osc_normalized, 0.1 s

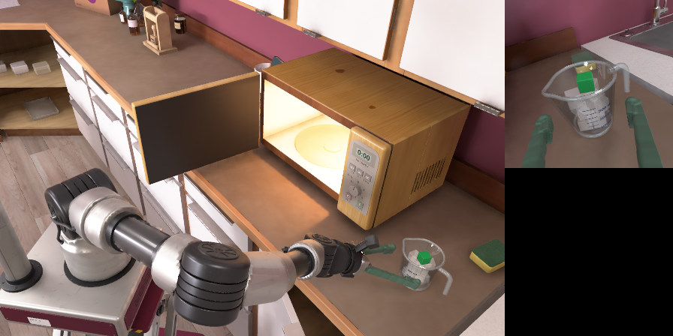R 148 -716 70, 37 -83 -42, -91 -41 0, 96. Camera -576 -457 885, 79 12 -61, 16 -99 0

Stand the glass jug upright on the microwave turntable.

[0.018, -0.039, -0.022, 0.000, 0.000, 0.000, -1.00]
